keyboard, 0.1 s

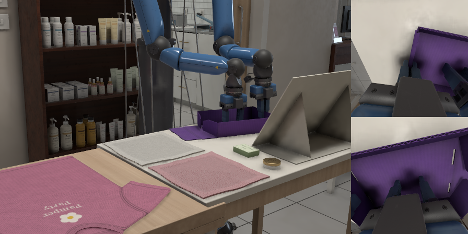R 230 477 1668, 1 100 0, -92 1 -39, 50. L 358 446 1723, 8 100 3, -92 9 -39, 10. Base. Camera 1272, 0 26 97, 100 -2 0

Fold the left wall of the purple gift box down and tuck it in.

R> r1 l2 L> l1 x4
